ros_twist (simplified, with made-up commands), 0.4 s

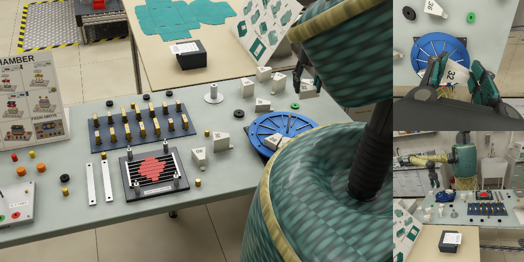R 590 -459 185, 0 -1 -100, -53 -85 1, 52. Base. Camera -159 391 899, 66 -39 -64, -51 -86 -1

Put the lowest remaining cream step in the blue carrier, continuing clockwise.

twist: {linear: {x: 0.005, y: 0.219, z: 0.012}, angular: {x: 0.00, y: 0.01, z: 0.40}}
gripper: {position: 0.042}
cmd_vel: {linear: {x: 0.000, y: 0.000}, angular: {z: 0.000}}
